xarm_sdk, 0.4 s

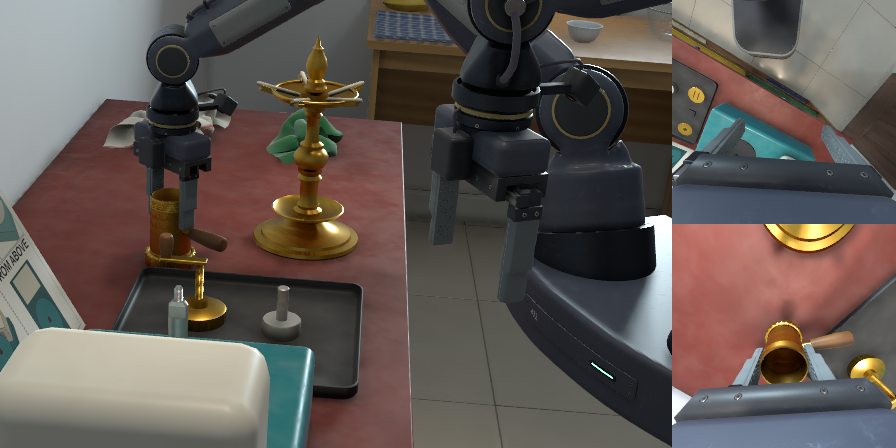R 502 -493 76, 0 0 -100, -39 92 0, 57. L 417 157 281, 0 0 -100, 0 100 0, 110. Base. Camera 892 903 656, -39 -84 -37, -92 39 7
right.set_servo_cartesian([501.9, -492.5, 76.0, -180.0, 0.0, -156.8])
right.set_gripper_position(437)
left.set_servo_cartesian([417.0, 156.6, 281.2, -180.0, 0.0, 180.0])
left.set_gripper_position(850)
base.move(0.0, 0.0, 0.0)

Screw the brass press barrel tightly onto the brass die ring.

right.set_servo_cartesian([501.6, -490.8, 66.9, -180.0, 0.0, -208.1])
right.set_gripper_position(360)
left.set_servo_cartesian([417.2, 156.6, 281.2, -180.0, 0.0, 180.0])
